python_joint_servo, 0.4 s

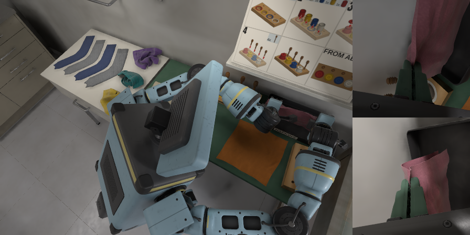R joints 131 34 -89 72 89 -46 96, 764 -160 958, 63 42 -65, -53 -37 -76, 2. L joints 145 -9 -109 68 66 -95 17, 657 -10 961, 67 45 -59, -49 -33 -81, 2. Torso joints 290. Base. Camera 148 -361 1813, 9 51 -85, 90 -41 -15
right.servo_j([2.288, 0.595, -1.559, 1.259, 1.555, -0.811, 1.669])
right.gripper.move(0.002)
left.servo_j([2.530, -0.154, -1.902, 1.182, 1.150, -1.652, 0.304])
left.gripper.move(0.002)
torso.move(0.290)
base.move(0.000, 0.000, 0.000)

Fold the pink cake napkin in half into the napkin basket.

right.servo_j([2.284, 0.589, -1.556, 1.248, 1.557, -0.806, 1.663])
right.gripper.move(0.000)
left.servo_j([2.528, -0.153, -1.903, 1.175, 1.147, -1.648, 0.300])
left.gripper.move(0.004)
